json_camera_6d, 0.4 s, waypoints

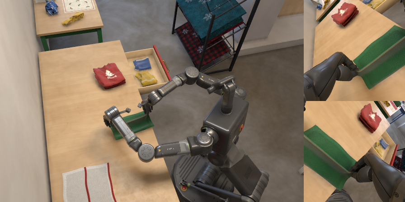R -33 82 1868, 9 77 63, -54 -49 68, 0, tips 15 42 124, 25 49 125, 4 50 126, -13 47 121, -28 49 109. L -248 157 1791, 3 77 64, 36 59 -72, 0, tips 14 -43 124, 21 -52 126, 4 -51 126, -13 -47 122, -27 -48 109. Base. Camera 2383, 6 -62 -78
{"right": {"position": [-0.033, 0.082, 1.868], "rotation": [-0.839, 0.398, -0.370, -0.536, -0.494, 0.684], "gripper": 0.000, "thumb": [0.015, 0.042, 0.124], "index": [0.025, 0.049, 0.125], "middle": [0.004, 0.050, 0.126], "ring": [-0.013, 0.047, 0.121], "little": [-0.028, 0.049, 0.109]}, "left": {"position": [-0.248, 0.157, 1.791], "rotation": [0.931, -0.252, 0.265, 0.365, 0.586, -0.724], "gripper": 0.000, "thumb": [0.014, -0.043, 0.124], "index": [0.021, -0.052, 0.126], "middle": [0.004, -0.051, 0.126], "ring": [-0.013, -0.047, 0.122], "little": [-0.027, -0.048, 0.109]}, "base": [0.000, 0.000, 0.000]}

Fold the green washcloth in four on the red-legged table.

{"right": {"position": [-0.046, 0.075, 1.901], "rotation": [-0.843, 0.391, -0.370, -0.527, -0.459, 0.716], "gripper": 0.000, "thumb": [0.017, 0.065, 0.115], "index": [0.020, 0.037, 0.120], "middle": [0.005, 0.043, 0.123], "ring": [-0.013, 0.047, 0.121], "little": [-0.028, 0.049, 0.109]}, "left": {"position": [-0.262, 0.151, 1.824], "rotation": [0.928, -0.259, 0.268, 0.369, 0.548, -0.751], "gripper": 0.000, "thumb": [0.017, -0.066, 0.114], "index": [0.019, -0.038, 0.121], "middle": [0.005, -0.044, 0.123], "ring": [-0.013, -0.047, 0.122], "little": [-0.028, -0.049, 0.109]}, "base": [0.000, 0.000, 0.000]}
